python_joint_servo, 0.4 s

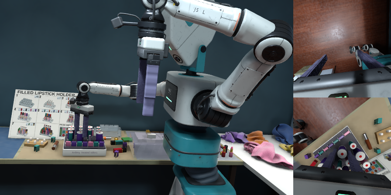R joints 63 55 -59 76 73 -94 -35, 518 -422 880, 0 0 -100, 77 -64 0, 47. L joints 13 136 9 100 140 -101 14, 306 398 1241, 0 0 -100, 0 -100 0, 128. Torso joints 377. Base. Camera 410 1096 1390, -15 -97 -18, -99 14 9
right.servo_j([1.093, 0.966, -1.022, 1.325, 1.283, -1.642, -0.603])
right.gripper.move(0.047)
left.servo_j([0.222, 2.374, 0.160, 1.743, 2.439, -1.770, 0.241])
left.gripper.move(0.128)
torso.move(0.377)
base.move(0.000, 0.000, 0.000)

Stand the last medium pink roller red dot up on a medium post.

right.servo_j([1.151, 0.977, -1.000, 1.344, 1.291, -1.725, -0.576])
